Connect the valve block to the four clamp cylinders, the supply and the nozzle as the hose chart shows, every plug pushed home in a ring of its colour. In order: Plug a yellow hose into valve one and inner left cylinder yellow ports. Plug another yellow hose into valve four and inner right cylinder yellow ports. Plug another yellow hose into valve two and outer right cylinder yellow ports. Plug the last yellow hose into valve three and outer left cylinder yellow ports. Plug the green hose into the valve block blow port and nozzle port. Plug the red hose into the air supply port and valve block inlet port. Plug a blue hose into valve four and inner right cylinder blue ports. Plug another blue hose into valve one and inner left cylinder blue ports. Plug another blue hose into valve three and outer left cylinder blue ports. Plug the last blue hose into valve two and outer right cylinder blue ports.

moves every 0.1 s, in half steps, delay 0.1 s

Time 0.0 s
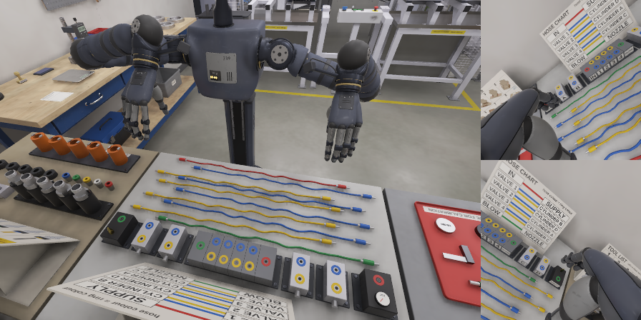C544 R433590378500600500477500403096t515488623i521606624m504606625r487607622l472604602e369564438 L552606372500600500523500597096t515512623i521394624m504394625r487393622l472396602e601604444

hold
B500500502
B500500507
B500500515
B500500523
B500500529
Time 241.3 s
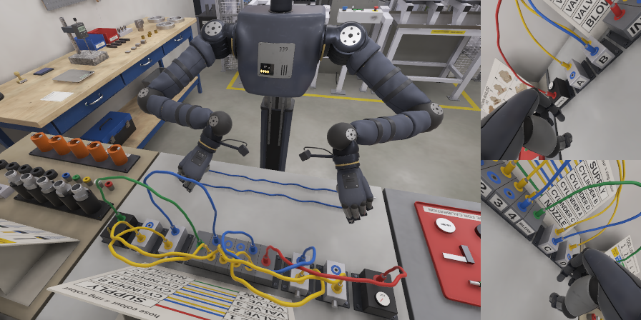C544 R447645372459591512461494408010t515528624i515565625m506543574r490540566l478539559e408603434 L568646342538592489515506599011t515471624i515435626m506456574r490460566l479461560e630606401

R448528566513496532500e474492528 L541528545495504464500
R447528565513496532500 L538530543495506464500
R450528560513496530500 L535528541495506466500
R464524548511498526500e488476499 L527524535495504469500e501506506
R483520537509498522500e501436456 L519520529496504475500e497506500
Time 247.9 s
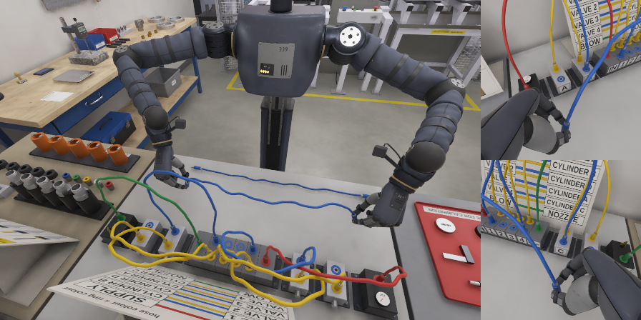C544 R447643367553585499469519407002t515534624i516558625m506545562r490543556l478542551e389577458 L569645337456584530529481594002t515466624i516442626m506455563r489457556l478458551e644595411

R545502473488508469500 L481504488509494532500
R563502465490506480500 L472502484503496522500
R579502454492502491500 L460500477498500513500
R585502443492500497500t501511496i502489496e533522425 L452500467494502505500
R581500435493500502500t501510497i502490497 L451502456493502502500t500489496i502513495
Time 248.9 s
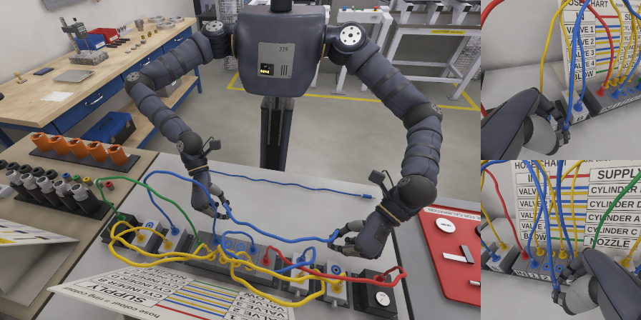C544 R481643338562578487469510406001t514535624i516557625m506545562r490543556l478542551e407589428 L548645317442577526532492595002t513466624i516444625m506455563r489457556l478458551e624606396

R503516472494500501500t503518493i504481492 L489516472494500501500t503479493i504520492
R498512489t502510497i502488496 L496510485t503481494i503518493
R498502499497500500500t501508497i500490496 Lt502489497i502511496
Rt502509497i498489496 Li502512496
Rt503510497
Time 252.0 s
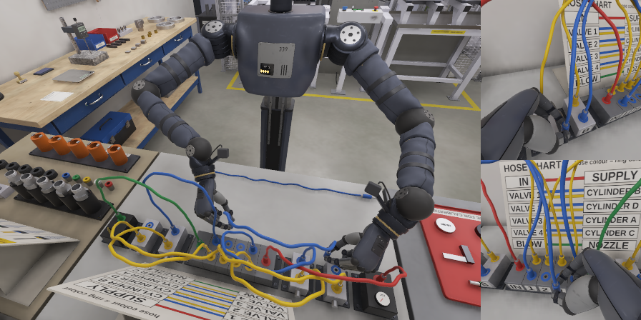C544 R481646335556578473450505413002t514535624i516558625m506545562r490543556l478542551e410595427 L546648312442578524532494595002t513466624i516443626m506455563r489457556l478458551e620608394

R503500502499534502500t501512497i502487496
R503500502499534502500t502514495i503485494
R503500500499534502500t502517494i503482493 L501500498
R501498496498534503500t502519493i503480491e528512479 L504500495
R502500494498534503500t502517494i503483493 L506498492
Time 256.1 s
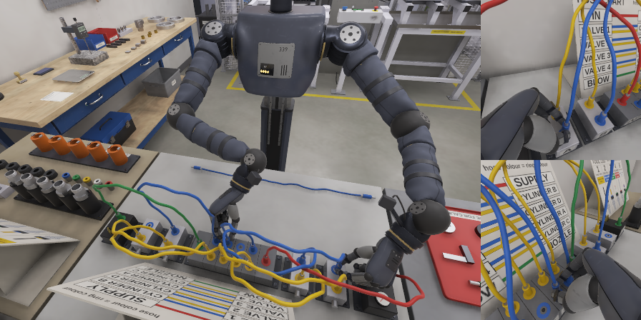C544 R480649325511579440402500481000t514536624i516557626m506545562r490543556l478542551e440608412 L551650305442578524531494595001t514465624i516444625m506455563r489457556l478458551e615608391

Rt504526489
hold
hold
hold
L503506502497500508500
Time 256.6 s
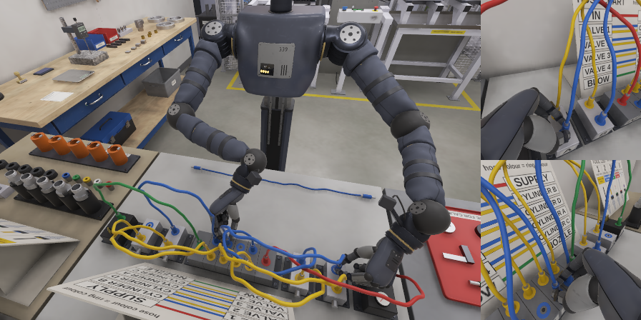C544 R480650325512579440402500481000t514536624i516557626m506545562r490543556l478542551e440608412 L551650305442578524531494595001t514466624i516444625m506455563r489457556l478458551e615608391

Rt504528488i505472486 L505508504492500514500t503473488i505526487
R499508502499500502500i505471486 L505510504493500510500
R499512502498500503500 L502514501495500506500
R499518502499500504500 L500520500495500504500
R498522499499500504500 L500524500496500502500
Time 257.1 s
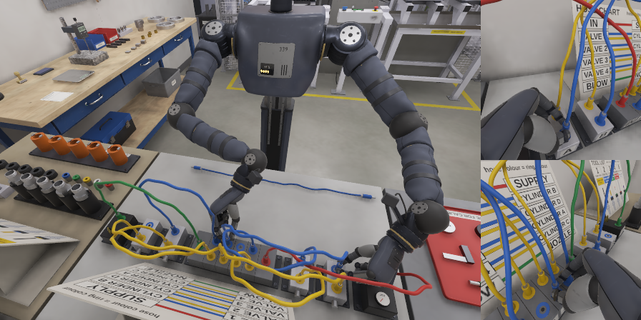C544 R480650326510578438402497481000t515536624i517557626m506545562r490543556l478542551e440608412 L552651306437575519532503595001t514465624i517444625m506455563r489457556l478458551e617611394

hold
R498516496 L500518497500500503500
hold
hold
R498514496
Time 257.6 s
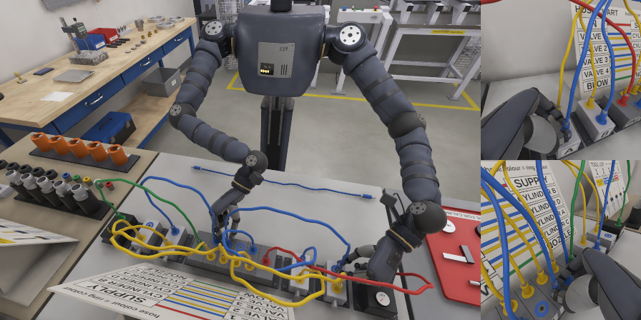C544 R480651326509577437402496481000t515536624i517557626m506545562r490543556l478542551e440609412 L552651306437576517532505595001t515465624i517444625m506455563r489457556l478458551e616612394

hold
hold
hold
hold
hold
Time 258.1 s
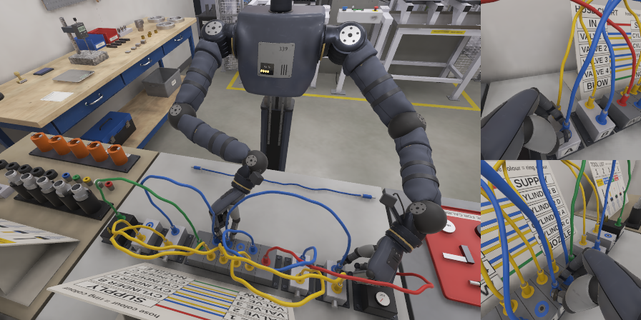C544 R480651326509578438402496481000t515536624i517557626m506545562r490543556l478542551e440609412 L552651306437576517532505595001t515465624i517444625m506455563r489457556l478458551e616612394

R498506496504502498500t502522491i503478490 L498508499507500500500t501479492i503520491
R496498495505500494500t501508498i501492498 L498500499510498500500t500493498i501507498
R498490493t500499500i500501500 L496492499507498500500t500501500i499499500e506486495
R499482494t500498500i499502500 L496482502t500502500i498498500
R502474497t501497499i500503499 L496474505t501503500i499497500
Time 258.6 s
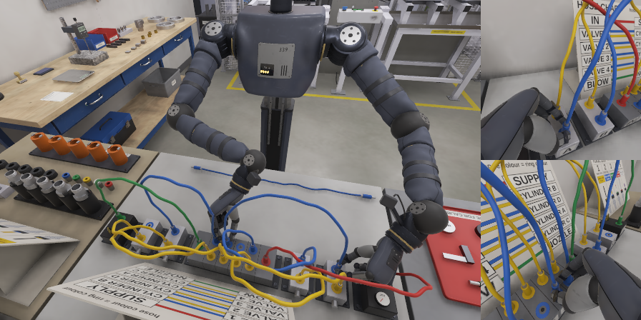C544 R479649325512579439402500481005t514532625i517559626m506545562r490543556l478542551e439608412 L551649306438575521531500595005t514468624i516441626m506455563r489457556l478458551e618609393

R504474498t501497500i499504500e499484492 L498472506
R501486498i499505500m500499505r500498504l501498502 L499484504500502500500
Rt500499500m500499504r500499503l501497503 Li500498499m500500502r500501502l500501501
Ri498502499m500499507r500498506l500498505 Li499498499m500501507r500502506l501502505
R500500500r500499504 L499500502i499498500m500501505r500501505l501501504
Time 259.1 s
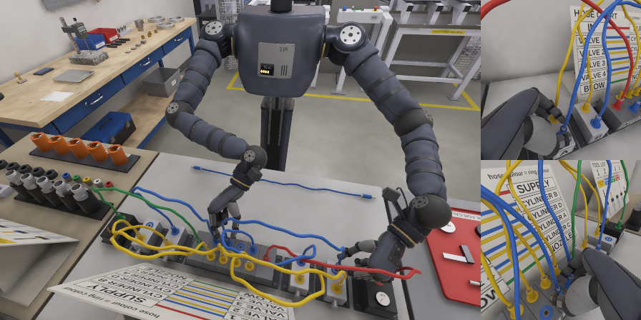C544 R480646325512578439402500481008t515530624i515564626m506544567r490541560l479539554e439606411 L551646307438575521532500595007t515469624i516439625m507455565r490458558l478459553e619608393

Rm500501504l500500502 Lm500501507l501502504
Rm500501503r500500502l501500502 Lr500500502l501502503
Rm500500502r500500502 Lm500500505l501501503
Ri499500500m500500502r500500502l501500502 Lr500500502
Rm500500502r500500502l500500502 Lr500500502
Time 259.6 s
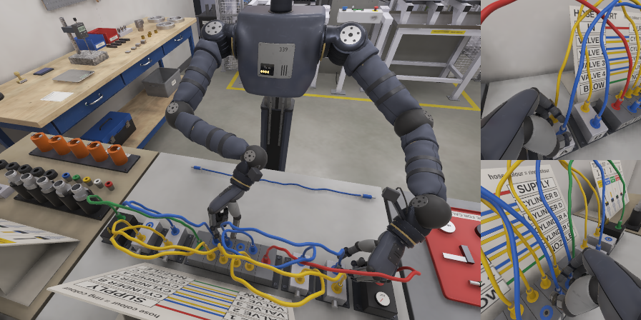C544 R480646325512578439402499481008t515531624i515564625m506544572r490540564l479539558e439606411 L551646307438575521532500595007t515469624i515437625m507456574r490459563l479461558e619608393

Ri499499500r500500502 Lr500500502l500500501
Ll500500501
Lr500501501
hold
Lr500501501
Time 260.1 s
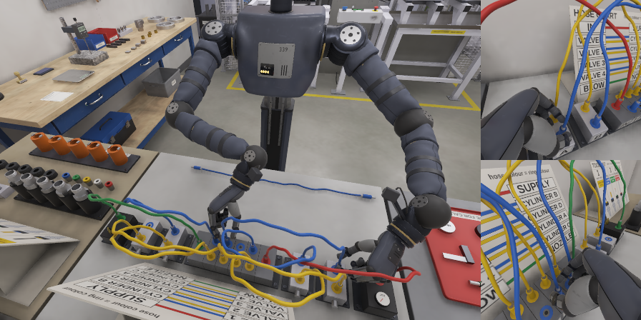C544 R480646325512579439402499481008t515531624i515563625m506544574r490540566l478539559e439606411 L551646307438575521532500595007t515470624i515437625m507456574r490460565l479461559e619608393

Rt500502500i500498500 Lt500499500i500503500
Rt500504500i500496500 Lt500496500i500505500
Ri500496500 L497500500i501505500
Rt500504500i500496500 Lt501496500i501506500
R501500498t500504500i501496500 Lt501497500i501506500
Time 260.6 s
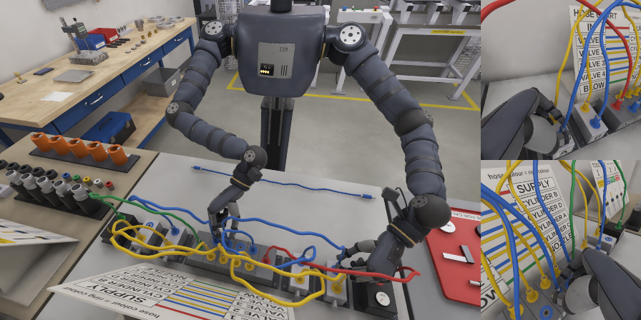C544 R480646325512579439402499481002t515535624i516559625m506544574r490540566l479539559e439606411 L551646307438575521532500595001t515466624i516443626m507456574r490460566l479461559e619608393

R500500500t500504500i501495500 L501500498t500497501i500506500
R498502503t500504500i501495500 L502502497t500497500
R495508504499502502500t500504500i500499500 L504508498497500500500i501505498
R496514502498502506500t500506498i500494498 L505514496494500501500t500490497i502512496m500500498r500499498l500499499
R499514502t501512496i502487496m500500497r500500497l501501498 L505516496496498502500t501484494i503518493m500500497r500500497l501500497
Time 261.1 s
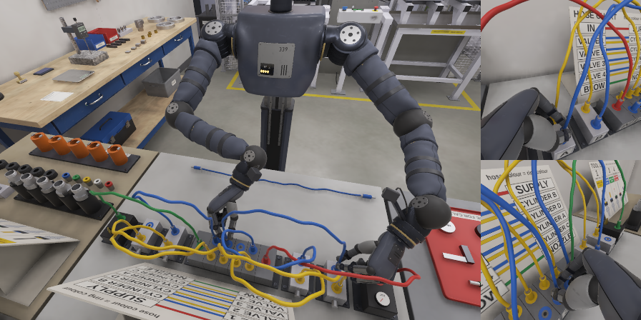C544 R479646325510578438402497481000t516538625i516556626m506544574r490540566l479539559e439606411 L551647306437576519532502595000t516464625i516447626m507456574r490460565l479461559e618609393

Rt501518493i503480492 Lt502478491i504523490m500500497l501499497
Rt501522491i504477490m500500497r500500497l501500497 L500514500500500500500t502477491i505524490m500500497r500500497
Rm500500497r500500497l500500498 Lm500500497r500500497l501499498
R500512497m500500497r500500497l500500498 Lm500500497l500500498
Rm500500497r500500497l500500498 Lt502475491m500500497r500500497l500500498
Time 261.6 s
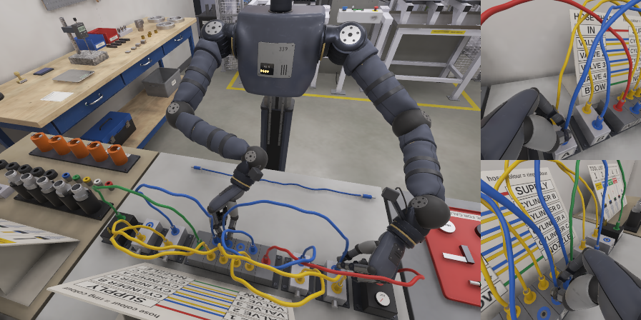C544 R479647326509578438402497481000t517538625i517555626m506544569r490540561l479540556e439607411 L551647306437575518531504595000t516465625i517450625m507456568r490460561l479460555e619609394

Rm500500497r500500497l501501498
Rm500500497l500501498 Lm500500497r500499497l500499498
R500512497502500501500m500500497r500501498l500501498 L501514498
R501520496501500506500 L500522497497500500500m500500497r500499498l500499498
R502530494502500511500m500501498r499501498l500501498 L500530497492500501500
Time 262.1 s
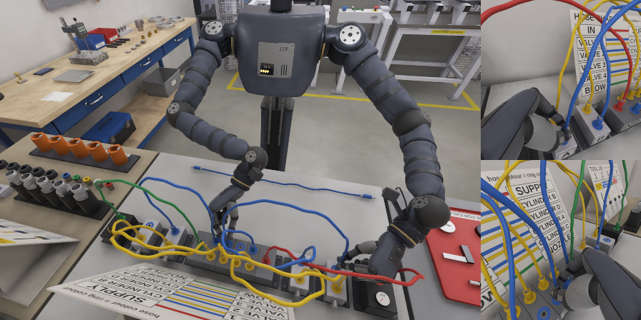C544 R479647325508577437402495481000t517538625i517555626m506544564r490541558l479541553e440607411 L551647306436575517531505595000t516465625i517449625m507456564r490459557l478459552e618610394

R502538497500500513500 L501540498490500503500
R501544498500500513500 L501546498490500503500m500499499r500498499l500499500
R501542496504500508500r500502499 L500546500494500501500
R502534491 L500538500
R499534492506500502500 L498538499
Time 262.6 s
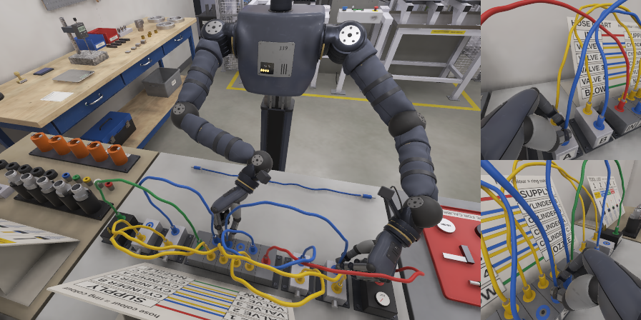C544 R480649325502576435403486481000t517538624i518555626m506545563r490543556l478542551e443608411 L551648306434574510530515594000t516465625i517449625m507455562r490457556l478458551e619613397

R496534492 L498538496
R493534492 L498538493
R492534494 L502538491
R492534497 L503538492
R494532498 L506536495
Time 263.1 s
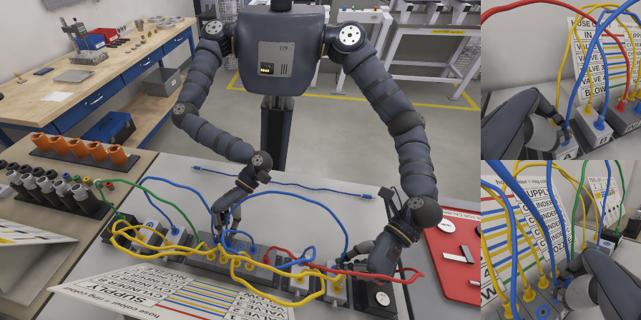C544 R480649326502576435403486481000t518538624i518555626m506545563r490543556l478542551e443608411 L551649306434574510531515594000t517465625i517450625m507455562r490457556l478458551e618613396

R495526494508502496500 L504528495508500496500
R494516491509502492500 L501520496512500494500
R494512491507502490500 L500514497511500496500
R495510494505500494500e493494500 L500512497508500496500
hold
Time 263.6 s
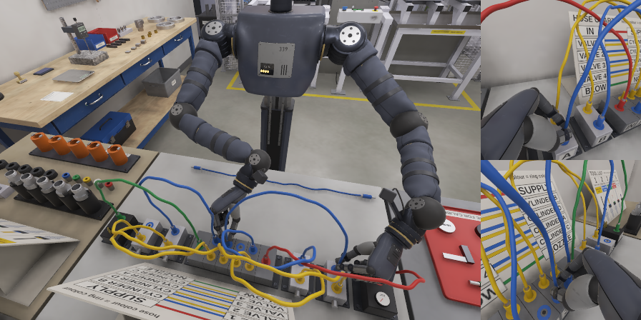C544 R480648325506577437402493481000t517538624i517555626m506545563r490543556l478542551e441607411 L551648306436575515531508595000t517465625i517450625m507455562r490457556l478458551e618611395

hold
hold
hold
hold
hold
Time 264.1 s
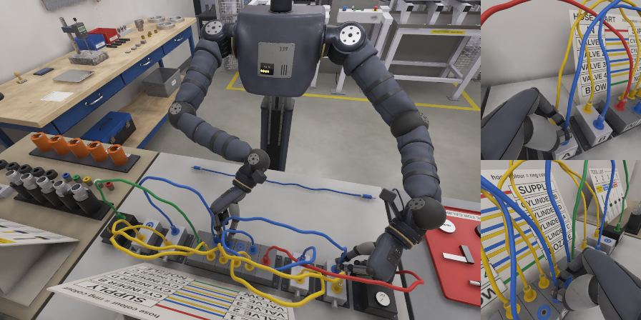C544 R480648325507578437402493481000t517538624i517555626m506545563r490543556l478542551e441607411 L551648306436575515531507595000t517465625i517450625m507455562r490457556l478458551e618611395

hold
hold
hold
hold
hold
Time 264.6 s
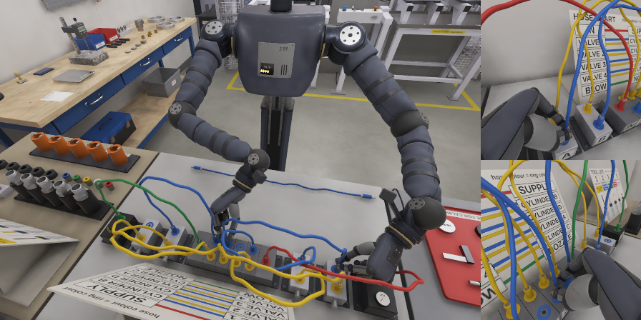C544 R480648325507578437402493481000t517538624i517555626m506545563r490543556l478542551e441607411 L551648306436575515531507595000t517465625i517450625m507455562r490457556l478458551e618611395

hold
hold
hold
hold
hold
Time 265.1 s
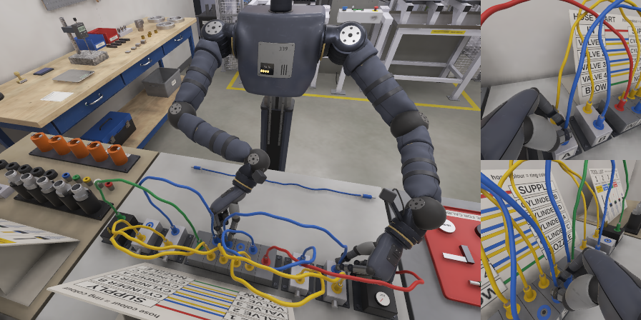C544 R480648325507578437402493481000t517538624i517555626m506545563r490543556l478542551e441607411 L551648306436575515531507595000t517465625i517449625m507455562r490457556l478458551e618611395

hold
R498506496t501520492i503479490 L502506497t500477491i504521490m500500501
R496498499t500511496i501489495m500499504r500500503l501499502 L505500496t499486495i502510496m500501504r500502502l500500501
R494486515t499497499i499503498m500499507r500496505l501498505 L519488492t498499498i499494499m500502508r500502506l501502505
R492476534t499491500i499509499r500499506 L535474493t497506500i498487500m500500506
R497470558504498501500t499491500i499511500r500499504l500499503 L546466525498500496500t497507500i498487500m500500506r500501504
R508476573509494502500i499508501m500500502r500500502l500500502e468494513 L544472565497500490500i499490500m499500505r500500502l500500502e579472549
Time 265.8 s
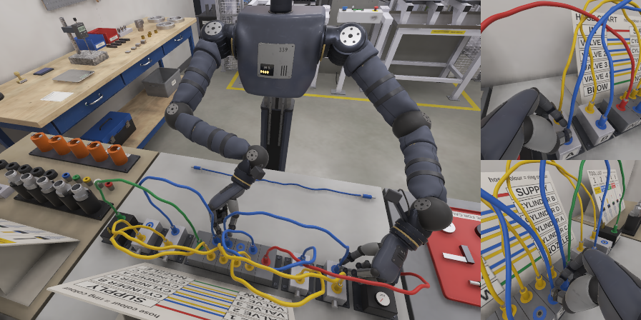C544 R479645330507578438402493481004t515533624i516560624m506544570r490541561l479540556e436607413 L555645305436576516531506595004t515467624i516440625m507456570r490459562l479460556e623608397

R512486561518488503500t500498501m500500502r500500502l500500502 L531486575494498481500t500502500i500497500r500500502l500500502
R509494542527482508500m500500502r500500502 L517494565492496474500r500500502
R497500528530480510500i500499500m500500502r500500502l500500502 L510498550491496471500r500500502l500500502
R489500522530480510500r500500502 L509498539491498471500r500500502
R478500519530480510500t500500499m500500502 L511498528493498470500l500501501
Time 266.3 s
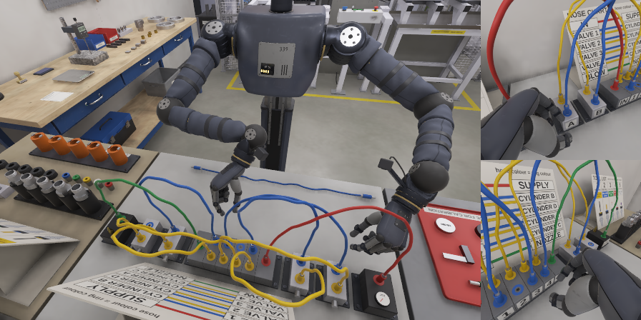C544 R480642344509590457406493466010t515529625i515565625m507544573r490541565l478539559e430603414 L563643322454588509530506595010t515471624i515435625m506457574r490459565l478460559e639599407

R471498516530478513500 L514498518491498468500
R467498511529478514500r500499501 L512498507490498470500
R466498505526480515500 L510498500491496471500
R466500505526480515500e485468496 L508500499493496470500
R468500506527480518500 L510500500491496468500
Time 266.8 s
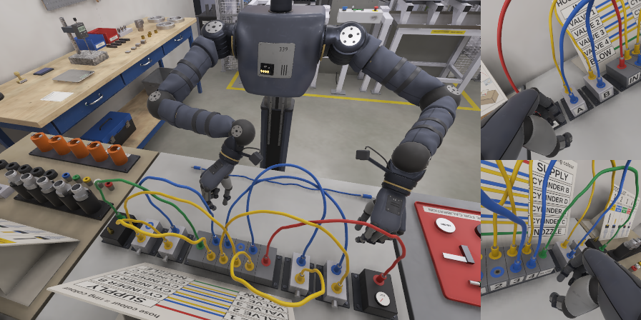C544 R471642348503599484416494446010t515529624i515564625m507544574r490540566l478539559e424596415 L567643324480598500529506596010t515471624i515435625m506457574r490459566l478461559e639597406

R469500515526480519500 L511500508491498468500
R472500521523480520500 L514500515491498468500
R474498528523478520500 L516498522491496468500
R475500534522478521500 L517500528493496470500
R476502542520480523500 L519504532493496470500
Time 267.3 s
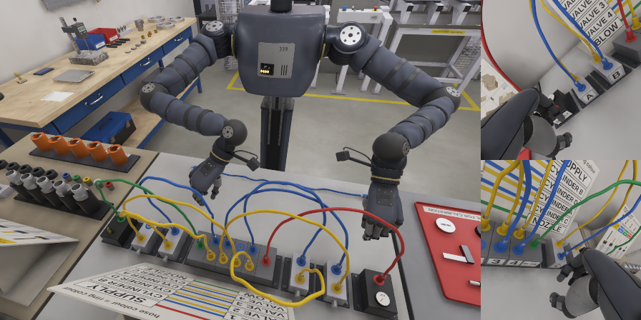C544 R462642355483598507431494428010t515529624i515564625m507544574r490540566l478539559e420590415 L573642328513599490527506596010t515471624i515435625m506457574r490459566l478461559e639597405

R478504546520480523500 L520504537491496468500
R480506550521480526500 L521506543492498467500
R481508553518480526500e490484503 L522508544494498468500
R483512557518480526500e491470498 L523512547493496470500
R483514560518480526500e495460494 L523516550493496470500
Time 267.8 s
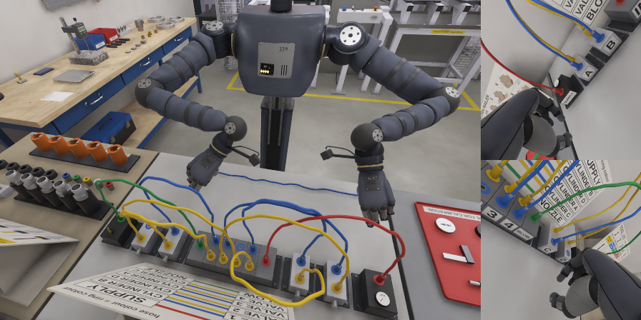C544 R456644368461590518446494416010t515529624i515564625m507544574r490540566l478539559e417586417 L579644338538591484526506596010t515471624i515435625m506457574r490459566l478461559e639598407

R483516562515478526500e500456490 L523518552493496470500
R484518565514480528500e509458484 L525518554494496468500
R484520565514480528500e520464480 L523520552494496468500
R481522566511480528500e520480483 L525522554493496470500
R477526575510482527500e514496488 L530526560493498472500
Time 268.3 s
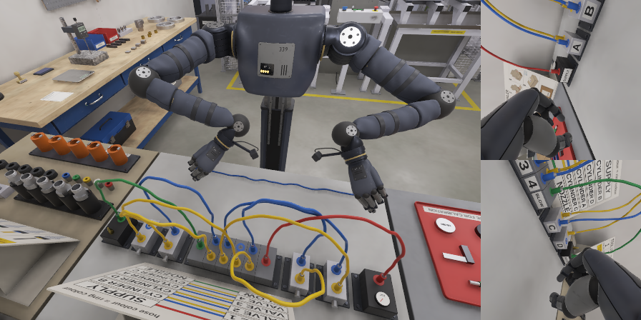C544 R450648386436574519466494406010t515529624i515564625m507544574r490540566l478539559e420576413 L587648352563575480524505597010t515471624i515435625m506457574r490459566l478461559e639602409

R475528584509486522500e519492484 L535528566495498476500
R476526582505492514500e528484479 L534528565498498483500
R483522572e526492482 L530524560
R495520556e530502483 L523520550
R505516541e530504483 L513516540
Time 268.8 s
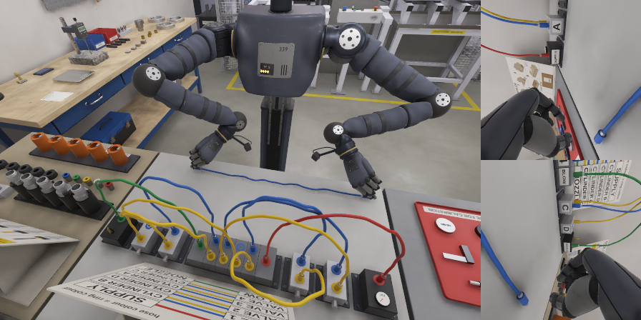C544 R444654406425564515476494403010t515529624i515564625m507544574r490540566l478539559e426575408 L596654369574564478524505597010t515471624i515435625m506457574r490459566l478461559e643602416

R506510522e521504488 L505510524
Re509500494
hold
hold
hold
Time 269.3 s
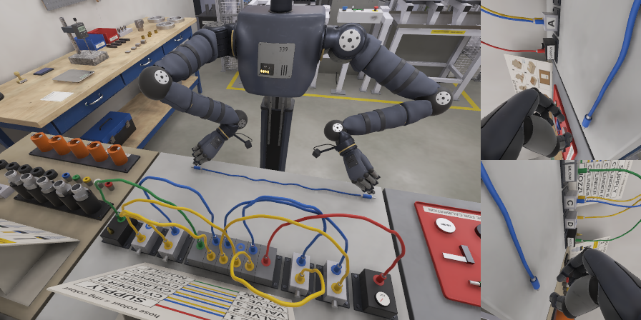C544 R445656410425564516475494403010t515529624i515564625m507544574r490540566l478539559e429575406 L597656373574564479524505597010t515471624i515435625m506457574r490459566l478461559e644602417

hold
R500520500500498500500 L498520499500502500500
R500540500 L497540498499504502500
R499544502501498498500 L496546499e492512497
R500538500 L498540499e491512496
